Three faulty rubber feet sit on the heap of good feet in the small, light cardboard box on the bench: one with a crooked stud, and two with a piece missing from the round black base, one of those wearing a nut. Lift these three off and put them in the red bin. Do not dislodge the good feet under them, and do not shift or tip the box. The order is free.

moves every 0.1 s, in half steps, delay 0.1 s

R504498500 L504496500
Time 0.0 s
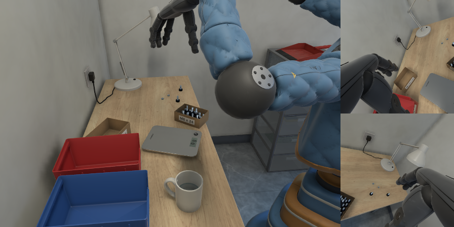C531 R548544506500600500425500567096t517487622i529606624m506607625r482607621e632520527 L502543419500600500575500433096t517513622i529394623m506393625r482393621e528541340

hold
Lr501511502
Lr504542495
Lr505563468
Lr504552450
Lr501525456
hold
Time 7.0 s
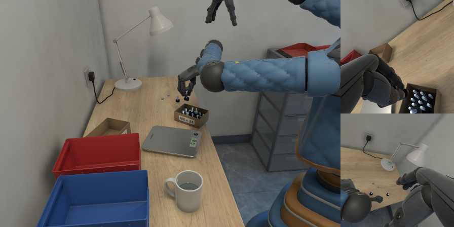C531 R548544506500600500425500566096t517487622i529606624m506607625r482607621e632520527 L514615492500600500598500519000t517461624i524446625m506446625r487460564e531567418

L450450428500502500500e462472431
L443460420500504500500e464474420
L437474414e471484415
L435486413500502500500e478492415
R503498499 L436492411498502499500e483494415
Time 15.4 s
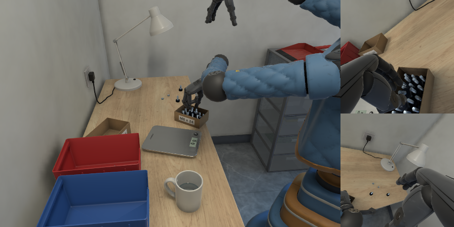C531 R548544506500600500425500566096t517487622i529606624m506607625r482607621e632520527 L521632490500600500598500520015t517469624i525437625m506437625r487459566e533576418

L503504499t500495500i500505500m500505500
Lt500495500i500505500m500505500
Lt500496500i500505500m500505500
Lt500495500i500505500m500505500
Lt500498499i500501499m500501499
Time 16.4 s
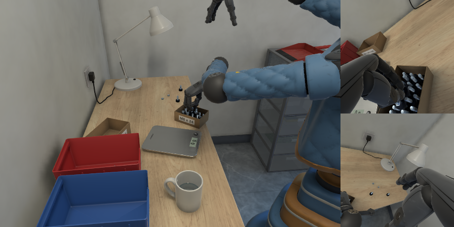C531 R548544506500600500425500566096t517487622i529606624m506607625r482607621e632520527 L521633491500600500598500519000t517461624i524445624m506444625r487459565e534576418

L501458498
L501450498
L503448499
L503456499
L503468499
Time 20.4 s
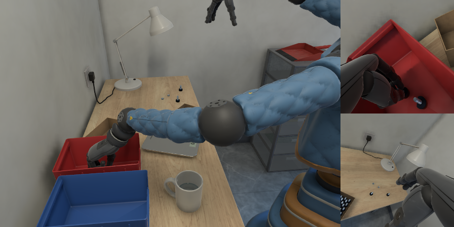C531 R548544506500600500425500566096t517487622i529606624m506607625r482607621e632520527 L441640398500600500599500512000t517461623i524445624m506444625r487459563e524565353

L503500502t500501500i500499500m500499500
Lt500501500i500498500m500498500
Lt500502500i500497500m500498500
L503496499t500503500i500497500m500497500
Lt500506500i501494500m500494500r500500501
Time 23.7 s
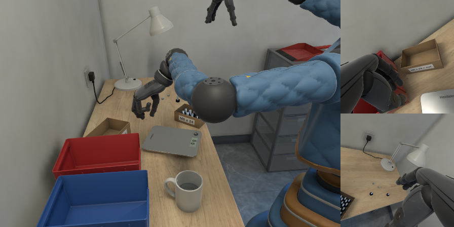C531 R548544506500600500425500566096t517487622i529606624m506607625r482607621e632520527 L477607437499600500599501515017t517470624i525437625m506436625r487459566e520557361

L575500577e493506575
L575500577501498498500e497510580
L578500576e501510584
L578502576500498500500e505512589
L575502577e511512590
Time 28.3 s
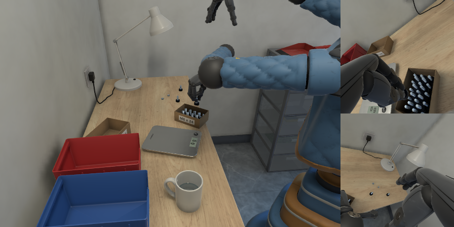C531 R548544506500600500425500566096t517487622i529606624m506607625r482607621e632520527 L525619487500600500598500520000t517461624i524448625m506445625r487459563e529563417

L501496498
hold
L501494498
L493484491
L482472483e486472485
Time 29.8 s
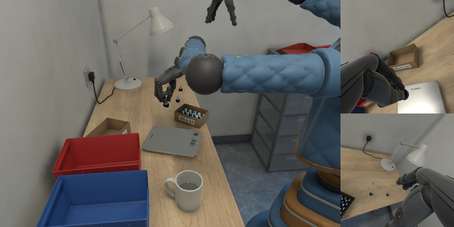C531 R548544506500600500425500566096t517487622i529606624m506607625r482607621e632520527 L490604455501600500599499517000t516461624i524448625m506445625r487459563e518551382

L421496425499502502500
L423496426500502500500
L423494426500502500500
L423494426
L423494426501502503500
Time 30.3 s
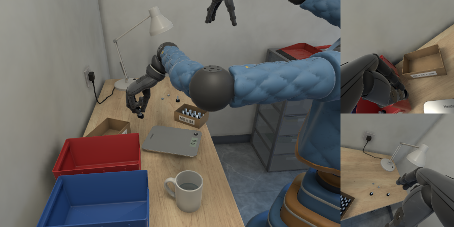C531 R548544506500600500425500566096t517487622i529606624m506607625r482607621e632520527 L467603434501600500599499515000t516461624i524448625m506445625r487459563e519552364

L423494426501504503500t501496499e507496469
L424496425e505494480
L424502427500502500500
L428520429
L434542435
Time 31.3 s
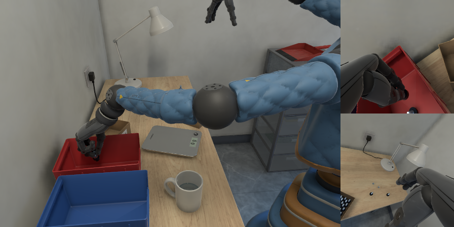C531 R548544506500600500425500566096t517487622i529606624m506607625r482607621e632520527 L434626404501600500599499512000t517461624i524448625m506445625r487459563e521559359

L503562502e500530528
L506544501e500524523
L504528500t500497499i500501500
L503510502t500499500m500501500
L504500500t500501500i500499500m500499500
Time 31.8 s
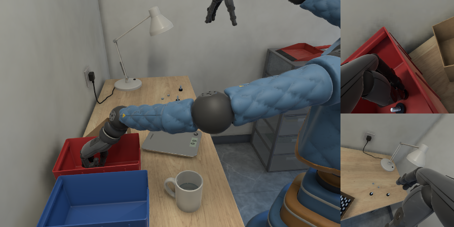C531 R548544506500600500425500566096t517487622i529606624m506607625r482607621e632520527 L434641404500600500599500512000t517461624i524448625m506445625r487459563e521566365

Lt500502500m500498500
Lt500502500i500498500m500498500
L504496500t500503500i500497500m500497500
Lt500505500i501492500m500495500r500500501
Lt500507500i501490500m500493500r500500502
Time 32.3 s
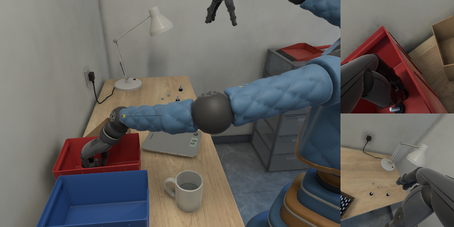C531 R548544506500600500425500566096t517487622i529606624m506607625r482607621e632520527 L434641404500600500599500512004t516464624i524445625m506442625r487459563e521566365

Lt500505500m500495500
Lr500500502
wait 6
L504494500
hold
hold
L504496500
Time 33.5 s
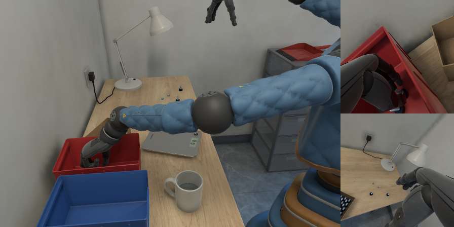C531 R548544506500600500425500566096t517487622i529606624m506607625r482607621e632520527 L434641404500600500599500512018t516470624i525436625m506436625r487459566e521566365

hold
L504494500
L504482500
L504466500
L504444500
L503422499
L503404499
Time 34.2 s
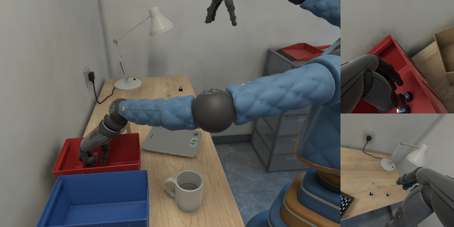C531 R548544506500600500425500566096t517487622i529606624m506607625r482607621e632520527 L434632404500600500599500512018t516470624i525436625m506436625r487459566e521563362

L504396500
L504398500e498460492
L503408499
L502430501
L504454500
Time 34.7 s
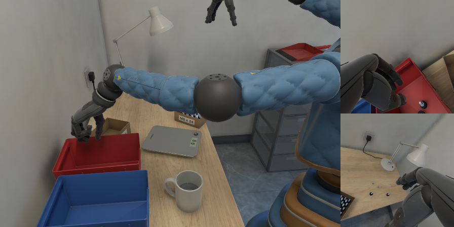C531 R548544506500600500425500567096t517487622i529606624m506607625r482607621e632521527 L434607404500600500599500512018t516470624i525436625m506436625r487459566e521553357

L504476500
hold
L503496499
hold
hold
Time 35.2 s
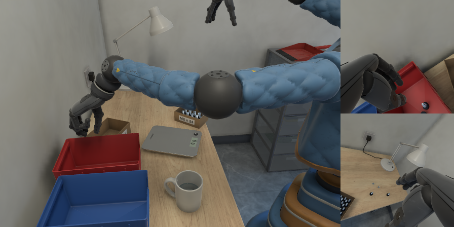C531 R548544506500600500425500566096t517487622i529606624m506607625r482607621e632521527 L434603404500600500599500512018t516470624i525436625m506436625r487459566e521551357

hold
hold
hold
hold
hold
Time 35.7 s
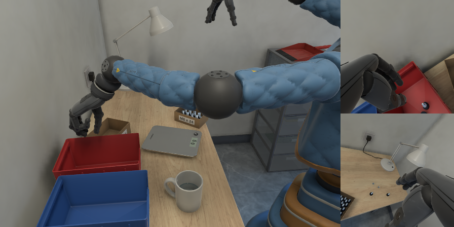C531 R548544506500600500425500566096t517487622i529606624m506607625r482607621e632521527 L434603404500600500599500512018t516470624i525436625m506436625r487459566e521551357

done
